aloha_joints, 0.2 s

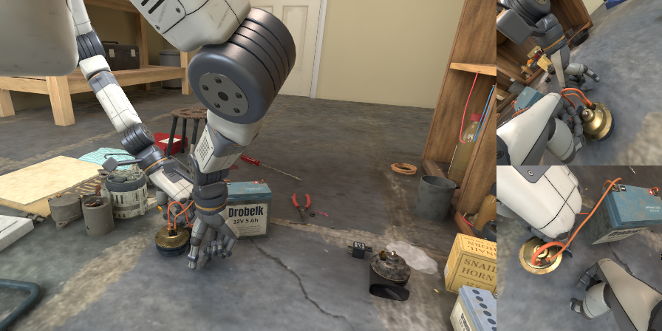R joints 45 9 -116 68 42 -44 63, 258 3 27, -45 -19 -87, 76 43 -48, 10, tips 15 29 125, 15 64 125, 6 44 74, -10 40 66, -21 39 59. L joints 11 48 -79 88 -26 -9 62, 248 126 45, 3 -4 -100, -63 77 -5, 0, tips 17 -40 105, 20 -51 106, 6 -44 70, -10 -41 62, -21 -40 56. Torso joints 20. Camera 116 -474 441, 43 83 -37, 89 -44 4
[0.191, 0.841, -1.384, 1.539, -0.449, -0.164, 1.075, 0.00, 0.017, -0.040, 0.105, 0.020, -0.051, 0.106, 0.006, -0.044, 0.070, -0.010, -0.041, 0.062, -0.021, -0.040, 0.056, 0.779, 0.156, -2.022, 1.193, 0.726, -0.769, 1.097, 0.10, 0.015, 0.029, 0.125, 0.015, 0.064, 0.125, 0.006, 0.044, 0.074, -0.010, 0.040, 0.066, -0.021, 0.039, 0.059, 0.020]

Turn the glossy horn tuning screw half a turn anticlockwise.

[0.178, 0.854, -1.375, 1.568, -0.445, -0.192, 1.078, 0.00, 0.018, -0.034, 0.106, 0.018, -0.059, 0.108, 0.006, -0.044, 0.071, -0.010, -0.040, 0.065, -0.021, -0.039, 0.059, 0.779, 0.156, -2.022, 1.194, 0.725, -0.770, 1.097, 0.10, 0.015, 0.029, 0.125, 0.015, 0.064, 0.125, 0.006, 0.044, 0.074, -0.010, 0.040, 0.066, -0.021, 0.039, 0.060, 0.020]
